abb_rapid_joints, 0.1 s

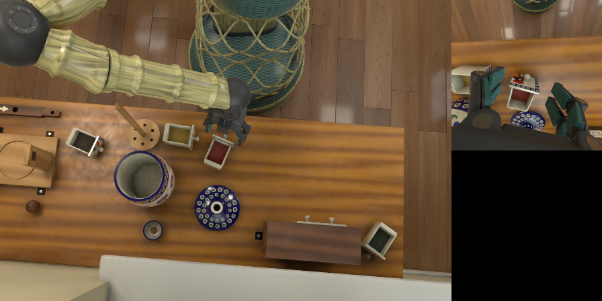R joints 125 36 43 137 -98 -58 121, 529 -138 86, 16 -8 -98, 46 89 0, 88. Torso joints 601. Base. Camera 793 -162 1291, -17 2 -99, 7 100 0
MoveAbsJ [125.0,35.8,42.7,136.7,-97.6,-58.2,121.5], vmax, fine, tool0;
g_MoveTo 87.6;
Set_torso [601.5];
Set_base [0.0,0.0,0.0];

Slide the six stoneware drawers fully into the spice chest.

MoveAbsJ [121.5,35.3,41.6,135.6,-102.0,-57.4,123.3], vmax, fine, tool0;
Set_torso [602.3];
